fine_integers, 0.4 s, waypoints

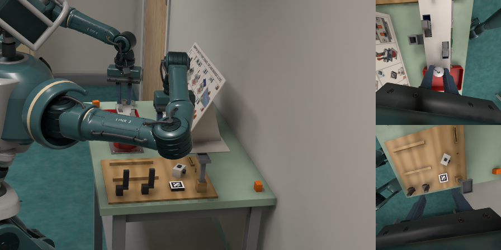R 367 -302 187, 0 0 -100, 86 -51 0, 64. L 481 69 131, 1 0 -100, -69 73 -1, 23. Base. Camera -716 -1453 930, 64 65 -41, 73 -68 7
36746,-30208,18723,-27246,-15565,12,6351,48094,6892,13066,-11615,29130,-115,2330,0,0,0

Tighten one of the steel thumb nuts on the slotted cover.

36716,-30198,18715,-27247,-15568,18,6293,48053,6961,13060,1433,31238,-80,0,-4,2,2
